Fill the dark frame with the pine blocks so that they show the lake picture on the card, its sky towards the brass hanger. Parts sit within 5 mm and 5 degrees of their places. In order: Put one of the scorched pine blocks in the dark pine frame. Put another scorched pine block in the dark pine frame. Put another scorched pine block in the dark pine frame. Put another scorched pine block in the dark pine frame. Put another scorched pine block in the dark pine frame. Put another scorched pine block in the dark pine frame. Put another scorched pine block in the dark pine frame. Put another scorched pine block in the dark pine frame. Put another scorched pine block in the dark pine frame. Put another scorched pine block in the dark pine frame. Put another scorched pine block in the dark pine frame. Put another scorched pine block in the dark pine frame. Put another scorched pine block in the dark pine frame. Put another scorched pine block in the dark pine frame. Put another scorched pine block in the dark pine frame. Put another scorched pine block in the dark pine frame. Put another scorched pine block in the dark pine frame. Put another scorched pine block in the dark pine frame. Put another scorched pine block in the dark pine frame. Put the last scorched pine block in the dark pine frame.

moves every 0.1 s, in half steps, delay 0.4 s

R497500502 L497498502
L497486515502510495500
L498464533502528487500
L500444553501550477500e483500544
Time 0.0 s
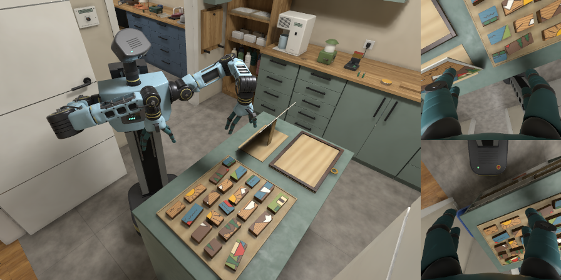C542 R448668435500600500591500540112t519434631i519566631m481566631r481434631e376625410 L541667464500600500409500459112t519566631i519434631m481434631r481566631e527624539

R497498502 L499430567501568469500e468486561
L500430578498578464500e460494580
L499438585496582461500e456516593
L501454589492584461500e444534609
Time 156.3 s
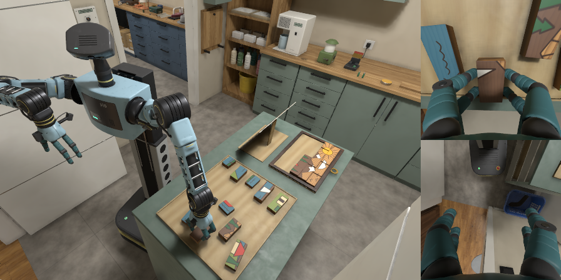C542 R366654403500600500589500455112t519434631i519566631m481566631r481434631e301612443 L497718362500600500577500436040t518528631i519472631m481473631r481529631e475598394

L604496481
L566498491
hold
hold
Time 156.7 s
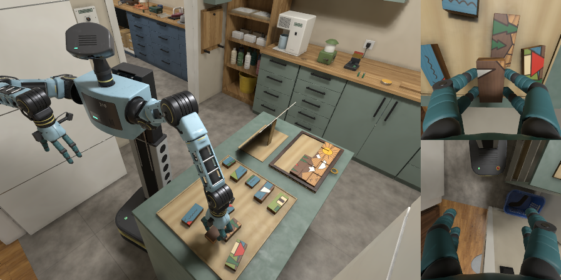C542 R366654403500600500589500455112t519434631i519566631m481566631r481434631e301612443 L515711358499600500575500434039t518528631i519472631m481472631r481528631e480599398

hold
hold
hold
hold
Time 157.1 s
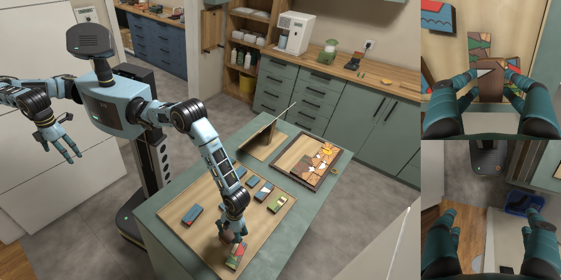C542 R366654403500600500589500455112t519434631i519566631m481566631r481434631e301612443 L526711356499600500575500434039t518528631i519472631m481472631r481528631e486605398

hold
B497501500
B491502500
B484504500
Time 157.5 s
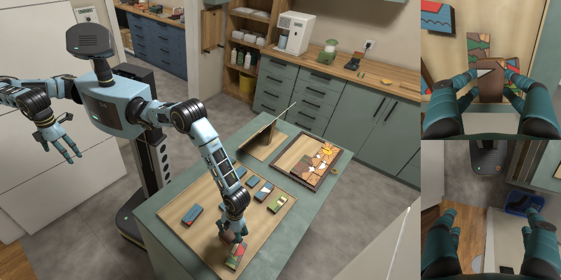C542 R366654403500600500589500455112t519434631i519566631m481566631r481434631e301612443 L526711356500600500575500434039t518528631i519472631m481472631r481528631e486605398

B477506500
B471509500
B465510500
B459512500
B453513500
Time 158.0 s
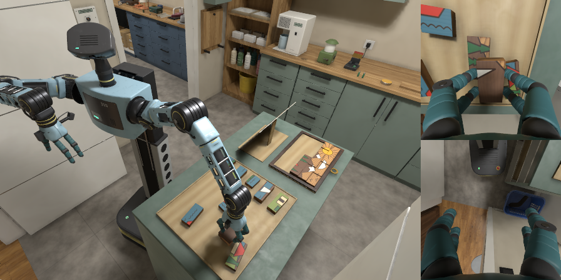C542 R367654405500600500589500455112t519434631i519566631m481566631r481434631e303612445 L528711358500600500575500434039t518528631i519472631m481472631r481528631e489605401

B448515500
B443515500
B439517500
B435518500
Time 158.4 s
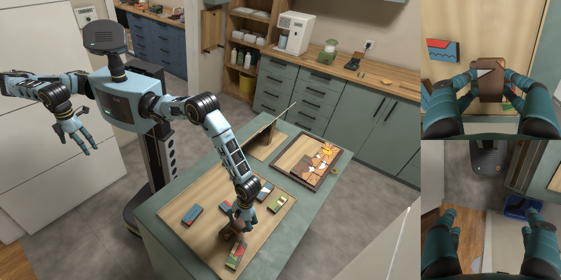C542 R378654416500600500589500455112t519434631i519566631m481566631r481434631e313612456 L538711368500600500575500434039t518528631i519472631m481472631r481528631e498605411

B432519500
B430519500
B428520500
B426521500
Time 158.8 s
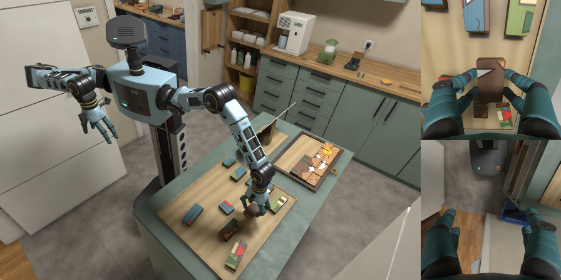C542 R393654433500600500589500455112t519434631i519566631m481566631r481434631e329612473 L554711386500600500575500434039t518528631i519472631m481472631r481528631e514605429

B425521500
B425521500
B425521500
B426521500
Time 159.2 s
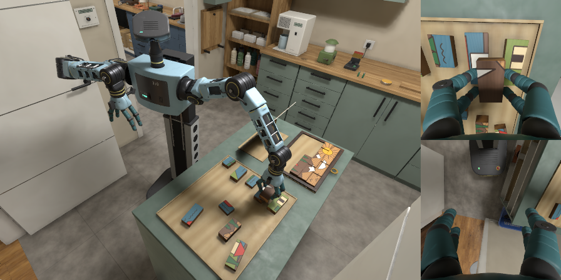C542 R413654455500600500589500455112t519434631i519566631m481566631r481434631e349612495 L574711408500600500575500434039t518528631i519472631m481472631r481528631e534605450

B428520500
B430519500
B433519500
B436518500
